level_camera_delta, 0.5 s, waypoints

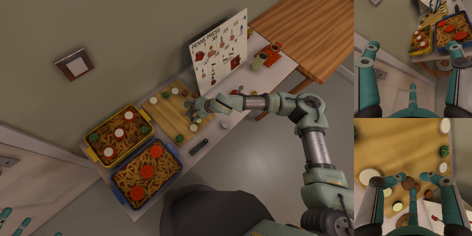R 121 778 364, -41 87 29, 14 -25 96, 35, tips 0 -26 146, 22 12 145, -23 14 146. L -370 593 -92, 35 34 87, 91 9 -41, 142, tips 0 82 147, 71 -41 147, -71 -41 147. Base. Camera 840, 7 92 38, 100 -7 0

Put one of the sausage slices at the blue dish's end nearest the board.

R437472370500434498498t500502500i499500500m501497499 L500500500 B500500500
